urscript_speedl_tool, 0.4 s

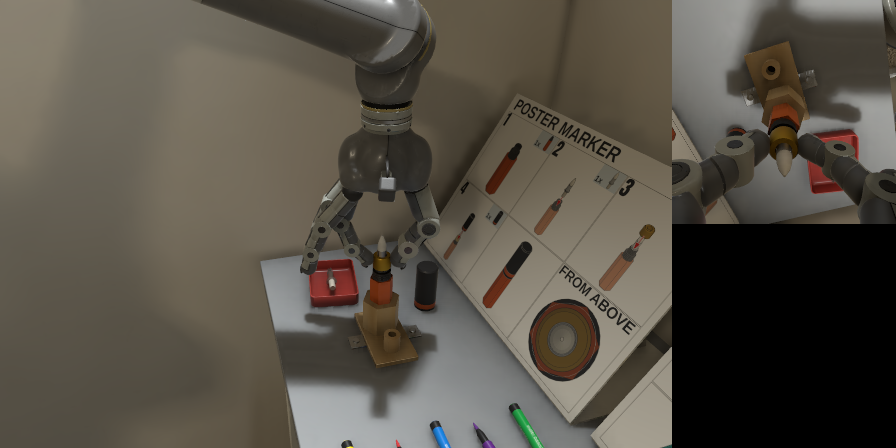R 54 385 595, 0 100 0, -99 0 11, 20, tips 0 -23 176, 30 94 176, 0 20 178, -30 95 177. Camera 519, -1 50 87, 100 2 0

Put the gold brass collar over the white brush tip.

speedl(in_tool([-0.003, 0.001, 0.000, 0.00, 0.00, 0.17]), a=5)
rq_move(201)
set_thumb([0.000, -0.018, 0.001])
set_index([0.000, 0.030, -0.015])
set_middle([0.000, 0.019, 0.000])
set_ring([0.000, 0.030, -0.018])
